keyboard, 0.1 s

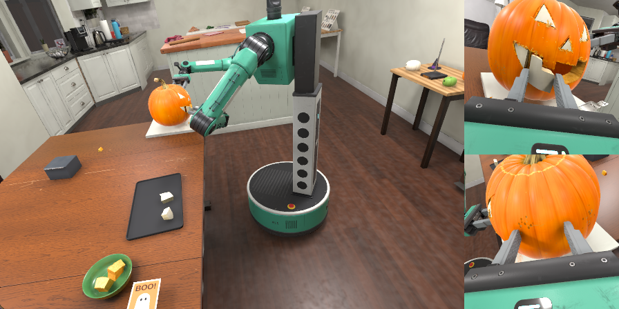R -426 516 1677, -24 42 -87, -96 1 27, 70. L -318 599 1484, -87 -20 45, 47 -4 88, 41. Base. Camera 1489, -7 54 84, 99 12 0

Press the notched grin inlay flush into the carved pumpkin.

R> x1 L> a2 r1 w1 x2
